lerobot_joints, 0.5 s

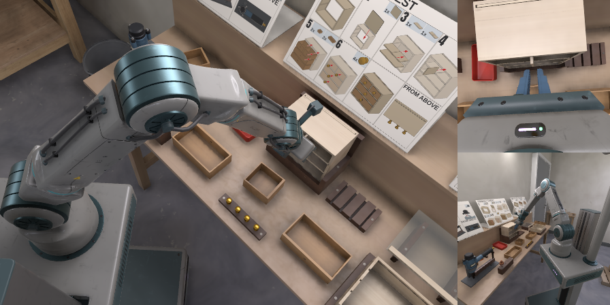R joints 85 36 19 109 16 10 136, 300 -534 170, 36 -35 -87, -69 -72 0, 14. Torso joints 603. Base. Camera -240 -341 1030, 51 -2 -86, 4 -100 4
{"j1.pos": 85.0, "j2.pos": 36.1, "j3.pos": 18.6, "j4.pos": 109.3, "j5.pos": 16.1, "j6.pos": 9.9, "j7.pos": 136.4, "grip.pos": 13, "t1.pos": 603.4, "forward.pos": 0.0, "left.pos": 0.0, "turn_left.pos": 0.0}

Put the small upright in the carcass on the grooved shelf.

{"j1.pos": 83.4, "j2.pos": 36.8, "j3.pos": 17.4, "j4.pos": 107.5, "j5.pos": 16.1, "j6.pos": 10.7, "j7.pos": 137.0, "grip.pos": 0, "t1.pos": 603.4, "forward.pos": 0.0, "left.pos": 0.0, "turn_left.pos": 0.0}
